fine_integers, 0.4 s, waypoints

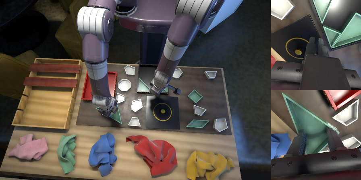R 522 -244 889, 1 0 -100, -90 43 -1, 50. L 409 0 900, 0 -1 -100, -83 56 -1, 8. Base. Camera 667 -79 1645, -34 -5 -94, -7 100 -3
52156,-24367,88924,-16698,26590,-105,5049,40907,-34,90045,14740,-27712,159,836,0,0,0

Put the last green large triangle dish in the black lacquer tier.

43596,-17595,89035,-4787,31071,13,5671,47181,10182,90047,18105,-25635,30,636,15,45,2
